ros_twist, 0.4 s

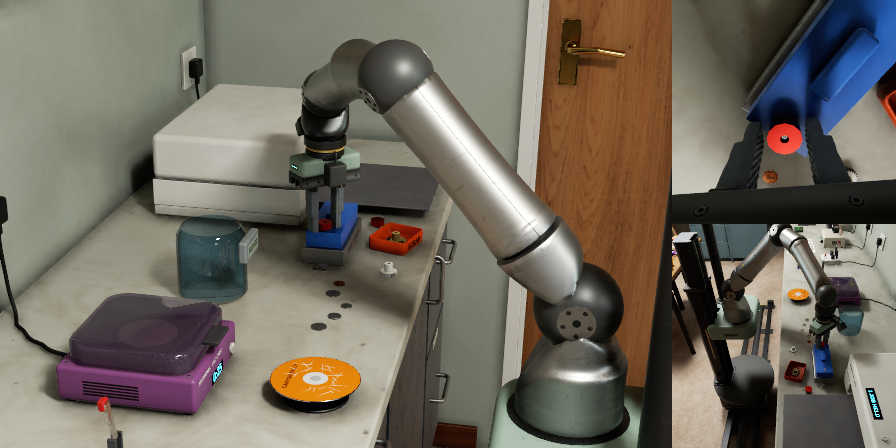R 458 -342 71, 0 0 -100, -74 -67 0, 32. Camera 77 1369 752, 19 -91 -36, -98 -21 1

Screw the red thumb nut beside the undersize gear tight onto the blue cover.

twist: {linear: {x: 0.000, y: 0.000, z: 0.001}, angular: {x: 0.00, y: 0.00, z: 2.03}}
gripper: {position: 0.032}
